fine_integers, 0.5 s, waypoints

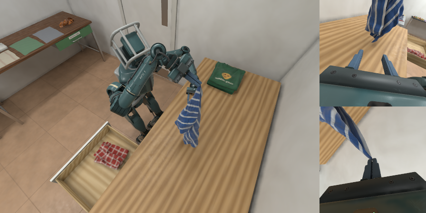R 527 -126 1450, 86 12 -50, 17 85 50, 2. L 453 131 965, 37 -87 -34, -92 -39 0, 55. Base. Camera 646 -567 1902, -34 46 -82, 83 55 -4
52673,-12633,144984,4995,20706,4538,169,45342,13058,96459,17955,-11890,12661,5482,0,0,0

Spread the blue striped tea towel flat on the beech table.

52665,-12632,144996,4985,20706,4534,0,45338,13060,96460,17956,-11890,12660,5482,-16,-2,1
